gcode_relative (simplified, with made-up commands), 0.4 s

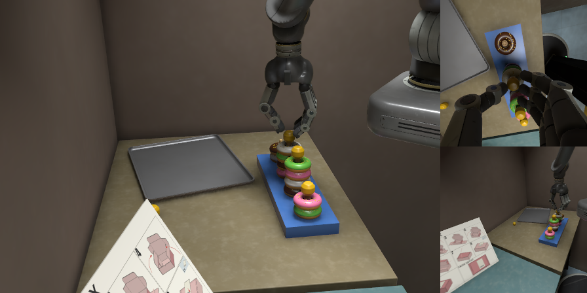R 363 125 171, -3 -2 -100, -89 -45 3, 21, tips 0 -24 176, 30 21 178, 0 21 178, -30 20 178. Camera -207 1144 629, 56 -72 -40, -80 -60 -3

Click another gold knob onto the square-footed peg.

G91 G1 X-0.2 Y0.0 Z4.2 A0.0 B0.0 C0.0 S9.7
M100 (thumb) 0.0 4.3 0.0
M100 (index) 0.0 -5.0 0.0
M100 (middle) 0.0 -6.3 -0.1
M100 (ring) 0.0 -5.6 0.1
